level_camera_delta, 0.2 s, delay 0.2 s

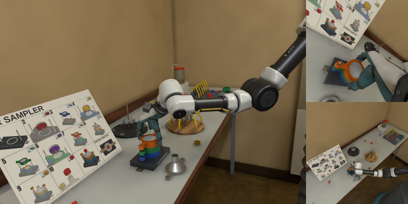R -38 376 797, 1 100 1, -73 -1 68, 83, tips 16 -2 125, 24 97 126, 6 96 126, -10 42 57, -22 41 51. Base. Camera 461, -2 28 96, 100 7 0

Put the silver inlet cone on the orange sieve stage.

R500493500500500500504t500497500i500501500m500502500r500499508l501498505 B500500500
